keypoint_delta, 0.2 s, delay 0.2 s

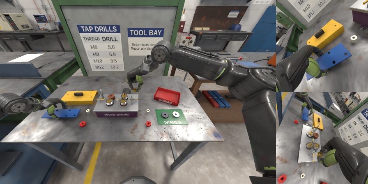R -15 299 385, -1 100 1, -89 -1 46, 9, tips 15 30 124, 15 62 126, 6 45 63, -10 42 56, -22 42 51. L -453 448 341, 1 100 1, 2 1 -100, 52, tips 15 -13 124, 23 -80 125, 8 -80 126, -10 -43 56, -22 -41 51. Base. Head 0 40. Camera 1318, 0 64 76, 100 0 0

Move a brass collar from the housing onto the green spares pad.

R586528485493499501510500496t502521493i503480493m500500500r500500500l501500501 L500499500500500515500500485t502469493i498515497m499517496r500500500l500500500 B500500500
